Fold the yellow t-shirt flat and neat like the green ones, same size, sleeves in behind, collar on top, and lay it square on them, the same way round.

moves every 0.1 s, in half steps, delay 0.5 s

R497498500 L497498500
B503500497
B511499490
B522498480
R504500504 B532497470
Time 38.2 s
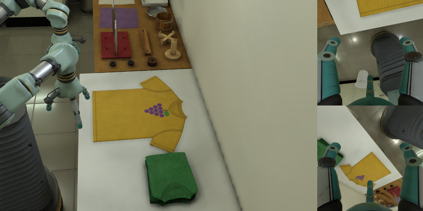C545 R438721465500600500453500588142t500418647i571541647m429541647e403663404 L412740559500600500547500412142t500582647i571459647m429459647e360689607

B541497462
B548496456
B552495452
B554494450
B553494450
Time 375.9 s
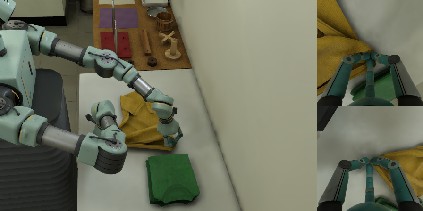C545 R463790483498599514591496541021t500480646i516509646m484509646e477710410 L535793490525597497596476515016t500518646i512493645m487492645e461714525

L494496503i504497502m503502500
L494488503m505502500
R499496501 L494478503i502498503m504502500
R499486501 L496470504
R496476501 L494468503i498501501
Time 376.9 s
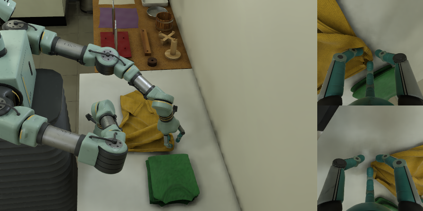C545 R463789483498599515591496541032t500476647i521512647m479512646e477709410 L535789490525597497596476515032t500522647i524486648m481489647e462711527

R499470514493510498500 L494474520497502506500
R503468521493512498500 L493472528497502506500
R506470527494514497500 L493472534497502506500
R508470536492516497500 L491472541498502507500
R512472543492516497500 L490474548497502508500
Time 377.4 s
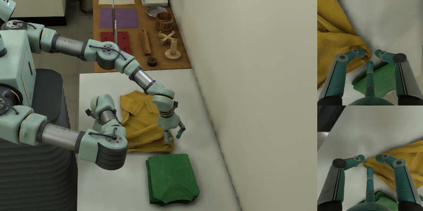C545 R463782484499599512592496538032t500476647i521512647m479512646e478705411 L535783491524597496596477515029t500522647i520489647m481489647e463706530

R515476554492516497500 L489478553497502508500
R517480563492516497500 L490480563497502508500
R521484573492516497500 L489484570497502508500
R525488580492516497500 L487486577497502508500
R526492587492516497500 L484490583495502507500
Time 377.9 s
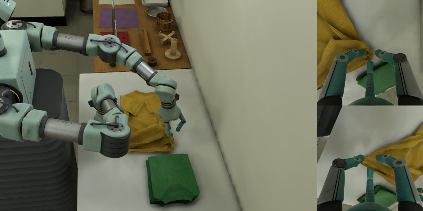C545 R465776490502600507596496528032t500476647i521512647m479512646e480699421 L534777498518598494597482514028t500522647i520489647m481489647e464702537

R529496593493516495500e489508603 L485492587497502506500
R530500597493516495500 L485496590498502507500
R528504599493514495500 L486500589498500507500
R529506596493512495500 L487504586498500507500
R527508592494512497500 L487504583497502506500
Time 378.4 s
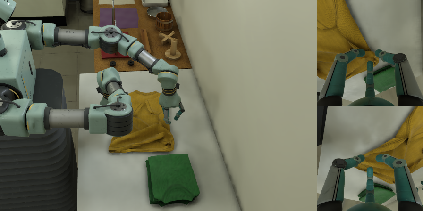C545 R471773506504600499599496516032t500476647i521512647m479512646e480697440 L532775514512599491599489513028t500522647i520489647m481489647e463699551

R526508585494510497500 L487504574498502504500
R522508572497510497500 L487504563498502504500
R514504544 L490502539500500503500
hold
R500496500
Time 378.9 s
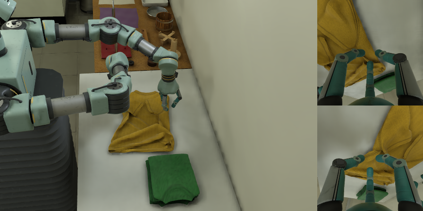C545 R478775528506600493600494505032t500476647i521512647m479512646e475698464 L530775534507599489599494512028t500522647i520489647m481489647e460699564

R499496496
hold
hold
hold
R497498497
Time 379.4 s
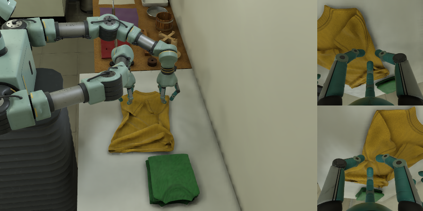C545 R481776538507599491600493501032t500476647i521512647m479512646e469700476 L528776543505599488599496512028t500522647i520489647m481489647e459700569

hold
hold
R499498496 L496496496
hold
hold
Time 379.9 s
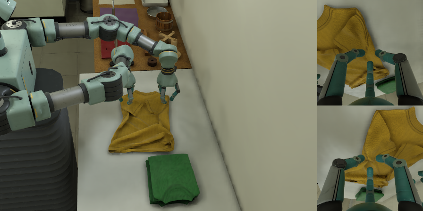C545 R481776538507599491600493501032t500476647i521512647m479512646e469700476 L528776543505599488599496512028t500522647i520489647m481489647e459700569

hold
B500504500
B500514500
B500528500
R495498507497500500500 B500541500
B500549500
B500551501
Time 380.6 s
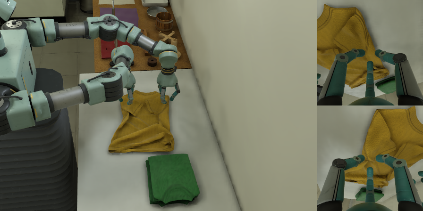C545 R481776538507599491600493501032t500476647i521512647m479512646e469700476 L528776543505599488599496512028t500522647i520489647m481489647e459700569

L494498500 B500546501
B500535500
B500520499
hold
hold
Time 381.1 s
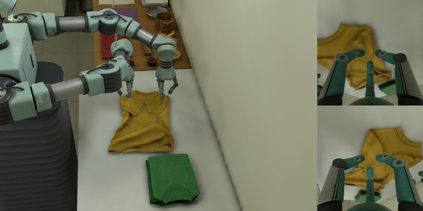C545 R478776556507599490600493501032t500476647i521512647m479512646e466700497 L526776561505599488599496512028t500522647i520489647m481489647e455700589

hold
hold
hold
hold
hold
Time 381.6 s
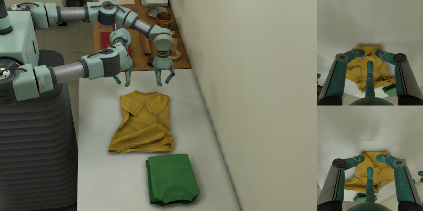C545 R477776568507599490600493501032t500476647i521512647m479512646e465699505 L523776572505599488599496512028t500522647i520489647m481489647e454700598

hold
hold
hold
hold
hold
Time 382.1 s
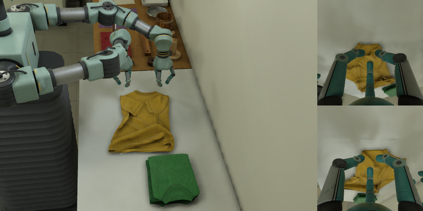C545 R476776569507599490600493501032t500476647i521512647m479512646e464700506 L523776573505599488599496512028t500522647i520489647m481489647e454700599

R497514497t500502499i498499499m502499499 L497514497m499500500
R499532496t500506498i493496497m507496497 L497532494
R500544494497500500500t500502499i498499499m502499499 L499544493500500503500
R502542496t500505499i494496498m506497498 L500540494
R502536496t500497501i503502502m497502502 L500536494500500503500
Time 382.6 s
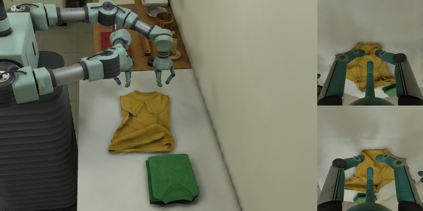C545 R476776568507599490600493501032t500476647i521512647m479512646e464700506 L524776572505599488599496512028t500522647i520489647m481489647e454700598

R500534497499500499500i503502502 L500532494
R500530497 L499524496500500503500
R499526496497498500500 L499514496
L496506496
R499504496
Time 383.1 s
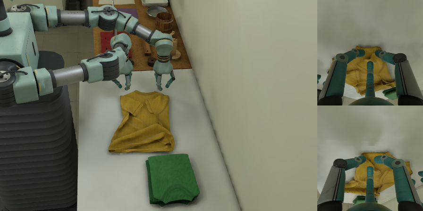C545 R477784568507599489600493501021t500481645i516509644m484509644e463705507 L524784572504599488599498512029t500522647i520489647m480489647e455706593

hold
hold
hold
hold
hold
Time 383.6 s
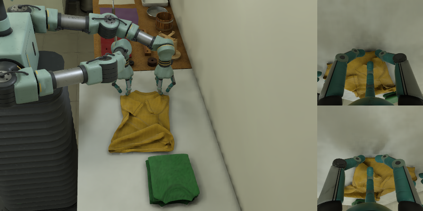C545 R477790567507599487600493502029t500477646i519511647m480511646e462709509 L525789571502599488599499512029t500522647i520489647m480489647e456711588

L492494497
R499496496
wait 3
Rt500504500i496497500m504498500 Lt500495500i495503500m505502500
hold
Rt500504500i496497500m504498500 L493496495t500495500i495503500m505503500
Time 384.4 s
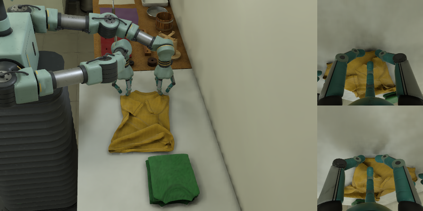C545 R477790567507599487600493502029t500477646i519511647m480511646e462709509 L525789571502599488599499512029t500522647i520489647m480489647e456710589

Rt500504500i495498500m504497500 Lt500495500i495503500m505503500
Rt500504500i495498500m504497500 Lt500495500i495503500m505503500
Rt500504500i495498500m504497500 Lt500495500i495503500m505503500
Rt500504500i495497500m505498500 Lt500495500i494503500m505503500
Rt500504501i495497500m505498500 Lt500495500i494503500m505503500
Rt500504501i495497500m505498500 Lt500494500i494503500m505503500
Rt500505500i495497500m505497500 Lt500495499i496503499m505503499
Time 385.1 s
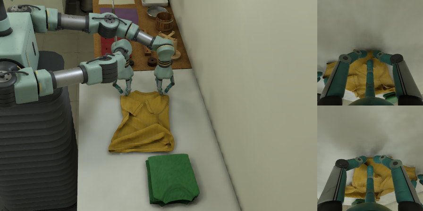C545 R477790567507599487600493502017t500483646i514508647m485508647e462709509 L525789571502599488599499512015t500515647i513492647m487492647e456710589

Rt500506500m505497500 Lt500495497i492505495m507504496
Rt500506499i497498499 Lt500495497i492505495m507504496
Rt500506497i492495495m507496496 Li493504496
Rt500505497i492495496 Lt500495498
Rm507496496
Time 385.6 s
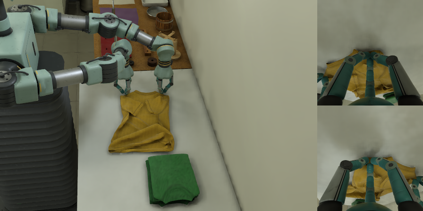C545 R477790567507599487600493501003t500489647i507504647m492505647e462709509 L525789571502599488599499512000t500508647i507496648m493496648e456710589

Rt500505498
Ri493496496
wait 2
Rm506496496
Rt500504497
Ri494497496 Lm506503497
hold
Rm506497497 Lt500496498
R499498496
hold
R499498493 L493496495m505504497
Rt500504498 L492496494
R499496493m505497497 L492496494i494503497
R500496494 L492496494
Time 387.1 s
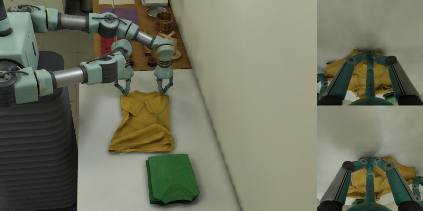C545 R478790567507599487600493502000t500492647i506503647m493503647e462709508 L525789571502599488599499512000t500507647i506496648m493496647e456710589

R500496494
R500496494i495497497 L493496495
L493496495
hold
R499498496 L493496495
hold
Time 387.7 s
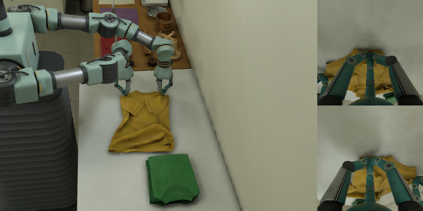C545 R478790566507599487600493502000t500492647i506503647m493503647e462709508 L524789570502599488599499512000t500508647i506496648m493497647e456710590

hold
hold
R497488494 L493486495
R496478493501500499500 L493478493500500497500
R496468490 L493468493
R496464490 L493464493502500496500
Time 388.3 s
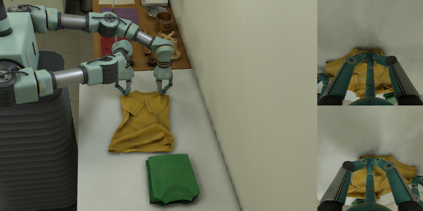C545 R478790566507599487600493502000t500492647i506503647m493503647e463708507 L524789570502599488599499512000t500508647i506496648m493497647e456710590

R496460490501500499500 L493458493502498496500
R496458490 L492458491t500497498
R498458489501500499500 L492458491502500496500
R498460489501500499500m504497497 L493460490500500497500
R498464489t500503498 L495464491500500497500t500496498
R496470490 L495470494500500497500i494502497m505503497
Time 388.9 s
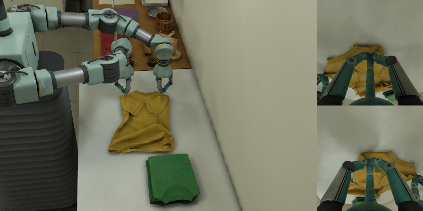C545 R478785564508599488600492502000t500492647i506503647m493503647e465704505 L524784568504599488599497512000t500508647i506496648m493497647e455705594

L495480494500500497500
hold
hold
hold
R497496497i495498497
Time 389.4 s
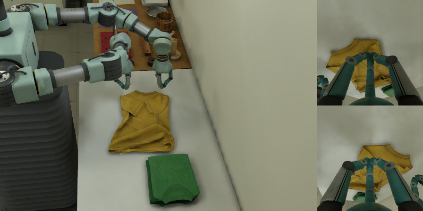C545 R478777563509599489600491501000t500492646i506503647m493503647e467698501 L523776567507599489599495512000t500508647i506497648m493497647e454699598

hold
L497498497
L499498499
hold
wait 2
R497512500501500499500 L497512500i495502497
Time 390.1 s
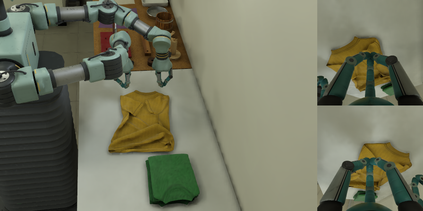C545 R478775562509599489600491501000t500492646i506503647m493503647e467697501 L523774567508599489599494512000t500508647i506496648m493497647e454698598

R497526503t500499499i500501498m500500498 L499528501499500501500t500501499i500499498m500500498
R498538504504500499500t500490500i509506500m491504500 L500538503t500510499i508494499m492496499
R498536507t500485500i515509500m486508500e496544501 L501536504497500503500t500515500i514491500m487493500
R498534507506500500500e496540501 L500534506t500513500m488493500
R497530508506500500500 L498532507497500503500
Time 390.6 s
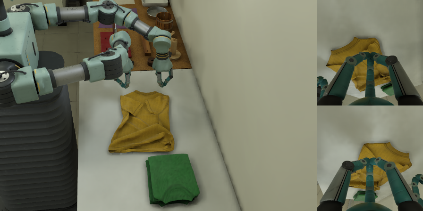C545 R478776562509599489600491501000t500492646i506503647m493503647e467697501 L524775567508599489599494512000t500508647i506496648m493497647e454699598

R498526507i503502500 L498528507t500502500i503499500
R497526506504500499500i501500500m500501500 L500526508497500503500
R497524506504500499500 L498524507
R498520507504500499500t500501500i500499500 L500520506499500501500t500499500m501500500
R498518507504500499500i499500500 L498518504499500501500
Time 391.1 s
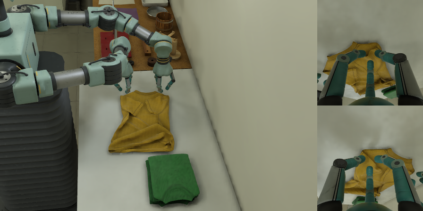C545 R478784564509599492600491501030t500477646i520512646m480510646e466705502 L524784568506599487599496512029t500523646i519488647m481490646e455705595

R497516506504500499500i499500500m501500500 L498516504
R499512501i499500500 L496512501
R499510499 L493510498
R499508499 L493506498i500501500
R497506497 L493504498
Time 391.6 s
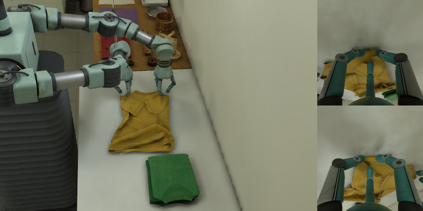C545 R478790567509599495600491501031t500477646i520512646m480511646e465709503 L525790570504599485599498512030t500523646i520488647m480489646e455711590

R497502497 L494502497
R497500497
L493500495
hold
Rt500500501
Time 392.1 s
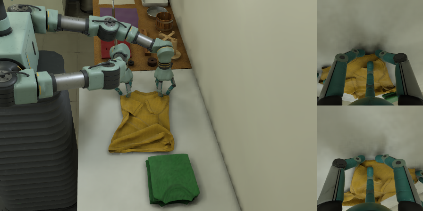C545 R478793567510599496600490501030t500477646i520512646m480511646e464711503 L526793571504599484599498513029t500522646i520489647m481489646e455714587

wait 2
Rt500504500i497498500m503498500 Lt500497500i497502500m503501500
Rt500505500i496498500m504498500 Lt500496500i496502500
R500500497t500505500i496498500m504498500 Lt500496500i496502500m503502500
R499498496t500505500i496497500m504498500 Lt500496500i496502500m503502500
R499498496t500505500i496497500m504498500 Lt500496500i497502500m503502500
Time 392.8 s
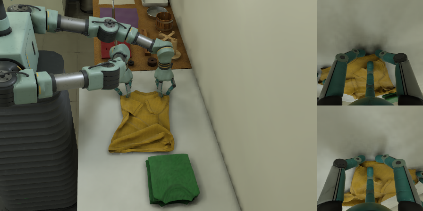C545 R477793567510599496600490501029t500478647i520512646m480511646e464712503 L526793571504599485599498513029t500522646i519489646m481489646e456714586

Rt500505500i496497500m504497500 Lt500496500i497502500m504502500
Rt500505500i496498500m504497500 Lt500496500i497502500
Rt500505500i496498500m504497500 Lt500496500i497502500m504502500
Rt500505500i495498500m505497500 Lt500496500i497502500m504502500
Rt500505500i495497500m505497500 Lt500496500i497502500
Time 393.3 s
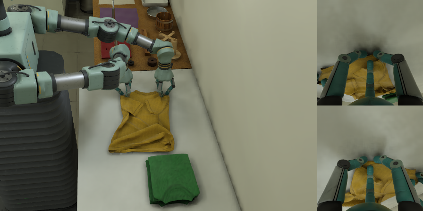C545 R477793567510599496600490501016t500486647i514508647m486509647e464712503 L526793571504599484599498512017t500516646i513492646m485491646e456714586

Rt500505500i495497500m505497500 Lt500496500i497502500m504502500
Rt500505500i495497500m506497500 Lt500496500i497502500m504502500
Rt500506499i494496499m507496499 Lt500496500i496502500m504502500
Rt500505499i493496498m508496498 Lt500495500i496502500m505503500
Rt500506497i492495495m509495495 Lt500495500i495502500
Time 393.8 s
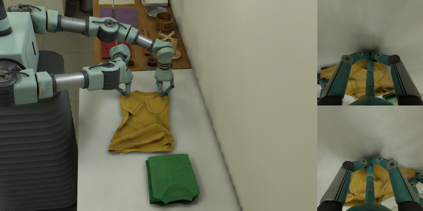C545 R478793567510599496600490501002t500493647i509505647m491505647e465712503 L526793571504599484599498512006t500510646i509495646m490494646e456714586

Rt500513493i483490489m517490489 Lt500494500i495503500m506504499
Rt500519488i476485482m524486482 Li494504499m507504498
Rt500520488i476485482m524485482 Lt500494497i493504496m508505496
Lt500486492i484510489m517510489
Rm524485482 Lt500480488i477514483m524514483
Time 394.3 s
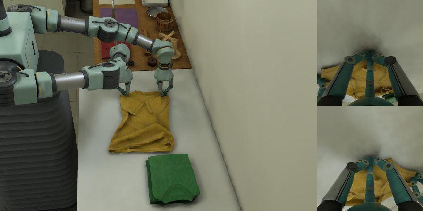C545 R478793567510599496599490501000t500495648i507505649m493504649e465711503 L526793570504599484599498512000t500505648i507496648m492496648e456714586

Lt500478487i476515482m525515481
Li476515482
R499500496 L490500495
L492500494
R500500494
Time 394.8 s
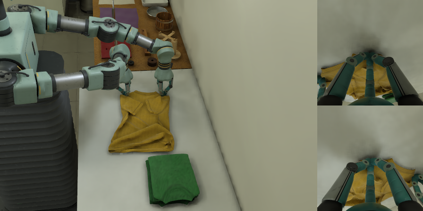C545 R478793567510599496600490501000t500496648i505505648m494505648e464712503 L526793571504599484599498513000t500505648i505496648m494496648e456714586

L492500494
R502500493
L490500493
hold
R500500494
L492500494
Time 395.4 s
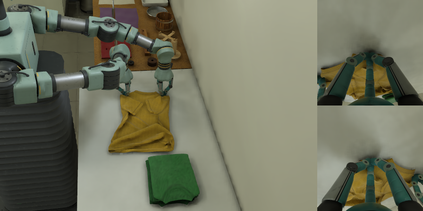C545 R478793567510599496600490501000t500496648i505505648m494505648e465712502 L526793571504599484599498513000t500504648i505496648m495496648e456714586

hold
hold
hold
R499490493 L493490493
R499478490 L491478490
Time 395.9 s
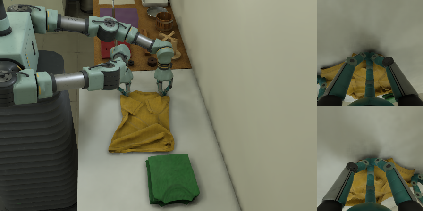C545 R478793566510599496600490501000t500496648i505505648m495505648e465711502 L525793570504599485599498513000t500504648i505496648m495496648e455714587

R498466486501500499500 L491464487500500497500
R496458487 L491456487
R495452486 L491452487499500496500
R495450486503500500500 L492450488499500496500
R496452484 L493450487499500496500
R496454484501500499500t500501499i498497498m502497498 L493452487499500496500
R496460487t500500499 L493458487t500500498i498502498m502502498
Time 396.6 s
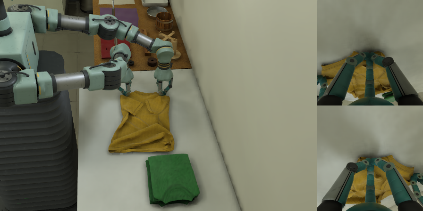C545 R478790565510599497599490501000t500496648i505505648m494505649e467708499 L525790568505599484599497512000t500504648i505496648m495496648e455710592

R496466490 L493464490500500497500
R498478491t500504497i493495496m507496496 L495478494i498502498m502502498
R497488494t500506497i492495496m508495496 L496488496t500496498i495503497m505503497
Rt500504498i494496497m506496497 Lt500495497i493504496m507504496
Rt500504498
